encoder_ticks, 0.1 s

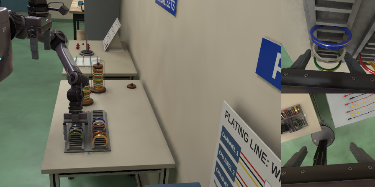R joints -15 147 60 118 -80 60 163, 348 -142 548, 0 0 -100, 0 -100 0, 110. L joints 49 57 -91 103 -39 -12 43, 380 150 35, 8 -40 -91, 98 20 0, 86. Torso joints 921. Base. Camera 736 -1193 858, -4 92 -39, 100 6 5
1873,3716,2732,3388,1135,2729,3899,110,2601,2693,1014,3215,1601,1915,2537,86,921,0,0,2048

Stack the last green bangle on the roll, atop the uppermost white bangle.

1873,3716,2733,3388,1135,2729,3899,110,2601,2696,1014,3218,1602,1915,2536,62,921,0,0,2048
